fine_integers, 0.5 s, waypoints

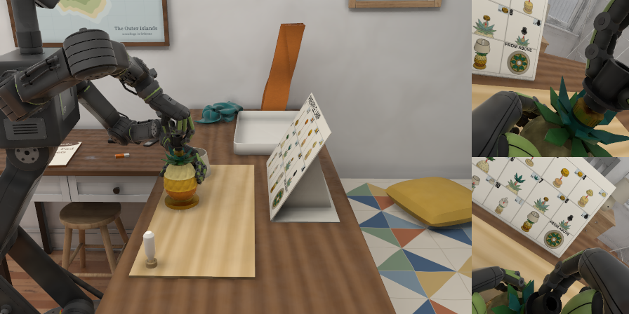R 424 -109 209, 0 2 -100, 98 -21 0, 20, tips 14 28 124, 24 63 125, 7 63 125, -10 40 62, -21 40 56. L 428 -105 97, -23 -85 -47, -97 26 1, 92, tips 16 11 124, 22 -95 126, 5 -98 126, -12 -97 122, -28 -93 107. Base. Camera 458 -1341 650, 10 92 -38, 99 -11 -1
42408,-10873,20939,-24369,-19633,-139,1950,1402,2837,12404,2415,6298,12517,659,6277,12485,-1017,4045,6193,-2085,3954,5579,42751,-10529,9663,13185,-17055,7851,9234,1575,1052,12356,2175,-9522,12567,517,-9841,12628,-1171,-9740,12207,-2783,-9332,10747,0,0,0

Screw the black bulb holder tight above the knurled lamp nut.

42383,-11055,20878,-31215,-3137,10,478,1682,4513,11911,2251,5491,12269,586,5517,12202,-1012,4151,5772,-2104,4016,5287,42755,-10559,9411,13174,-17087,7913,7678,1172,-1899,12771,2017,-7370,12571,561,-8843,12629,-1161,-9331,12281,-2777,-9324,10750,15,-1,2
